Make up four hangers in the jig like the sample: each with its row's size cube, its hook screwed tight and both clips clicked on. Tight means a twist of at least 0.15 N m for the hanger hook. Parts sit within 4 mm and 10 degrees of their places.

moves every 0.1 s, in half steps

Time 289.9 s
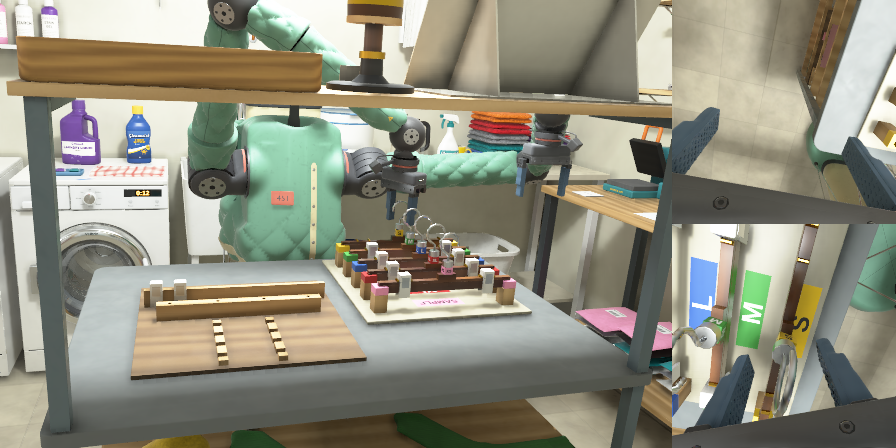C515 R545596612500600500427500568057e438471608 L635577625500600500403500474110e661574736

R498498504501394498500
R498496504500390500500e490570408
R497496501500390500500
R497498501500392500500e498574422
R497500501500394500500
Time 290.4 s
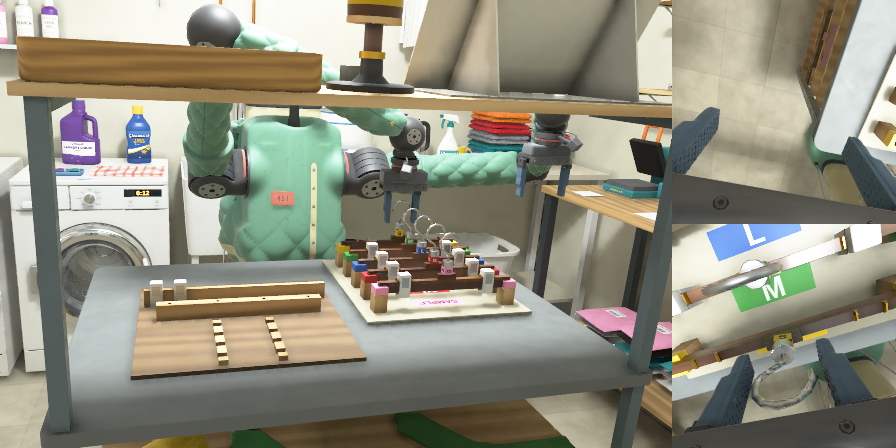C515 R545596612500600500404500473057e432489585 L635577625500600500403500474110e661574737

R498498504500392500500e505572435
R496498503500390500500
R496498503500392500500e506572446
R499498502500394500500
R499496502500392500500e510570456
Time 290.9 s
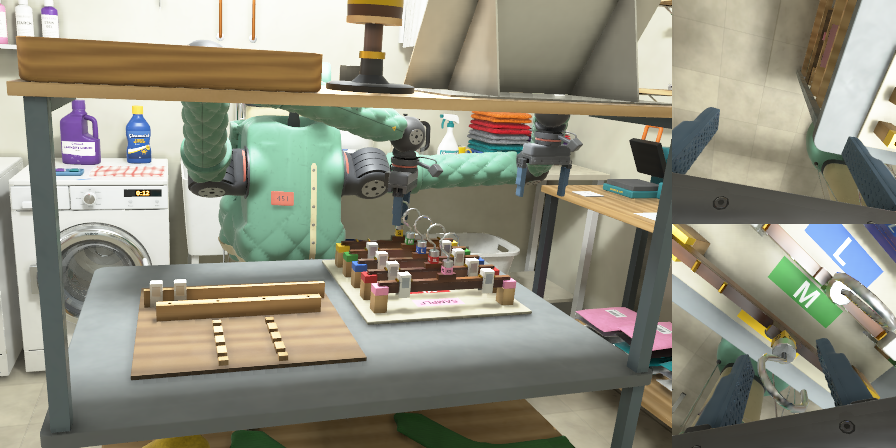C515 R545596613500600500475500403057e431507569 L635577626500600500403500474110e661574737

R497498501500392500500
R496498503500392500500e513566464
R496498503500390500500
R499498502500392500500e513560471
R499498502500392500500
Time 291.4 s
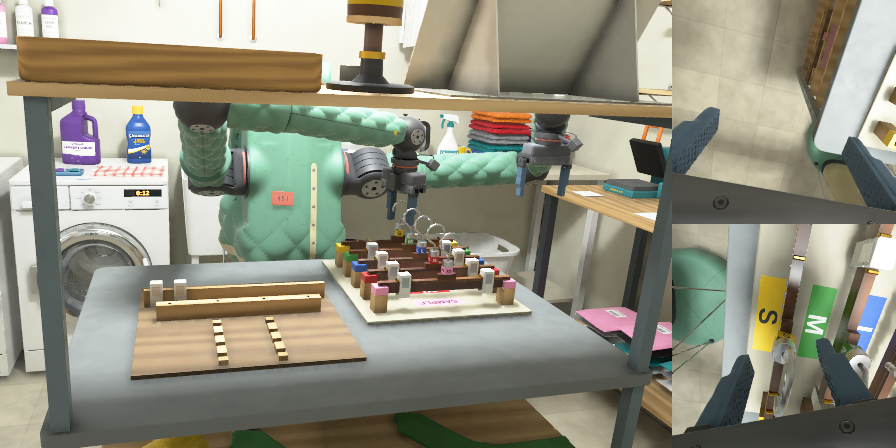C515 R545596612500600500570500429057e431524560 L635577626500600500403500474110e661574737

R498498504498392499500e515558476
R496498503500394500500
R497498501500390500500e516560479
R497498501500392500500
R496498503500396500500e515550485
